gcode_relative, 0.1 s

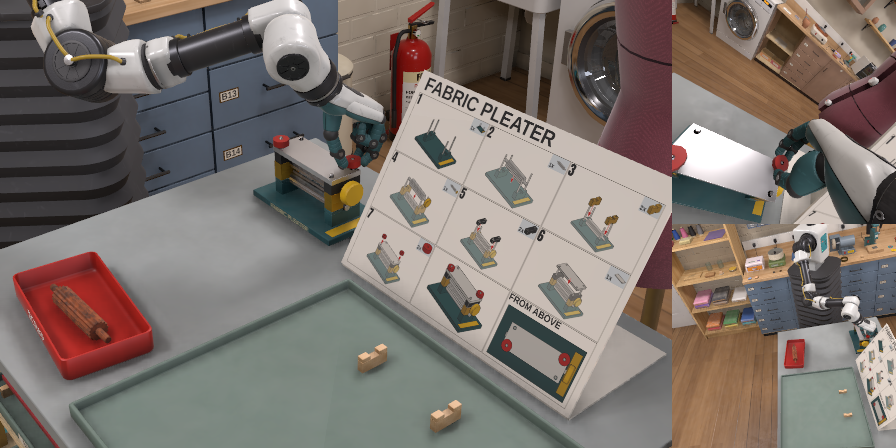R 534 -416 114, 0 0 -100, 89 45 0, 17, tips 13 32 124, 24 63 125, 5 64 125, -10 43 56, -22 42 51. Base. Camera 433 -1702 786, 5 85 -52, 100 -6 0

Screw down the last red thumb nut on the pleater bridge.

G91 G1 X0.7 Y-0.1 Z0.0 A0.1 B0.1 C-10.2 S2.1
